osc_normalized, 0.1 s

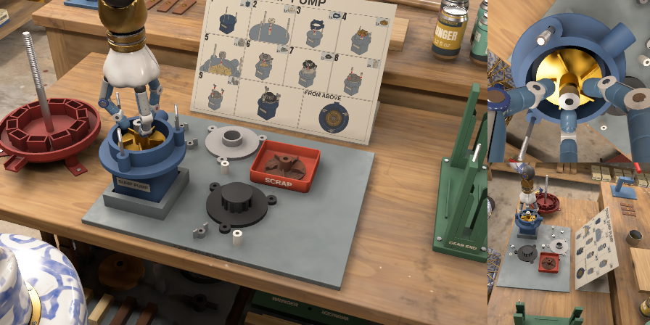R 472 -29 976, 1 0 -100, 26 -97 1, 32, tips 0 -24 146, 21 12 147, -20 12 146. Base. Camera -247 -452 1530, 75 24 -62, 31 -95 1

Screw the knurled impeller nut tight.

[0.003, -0.004, 0.004, -0.007, 0.000, 0.327, 0.55, 0.000, 0.000, 0.000, 0.000, 0.000, 0.000, 0.000, 0.000, 0.000, 0.000, 0.000, 0.000]
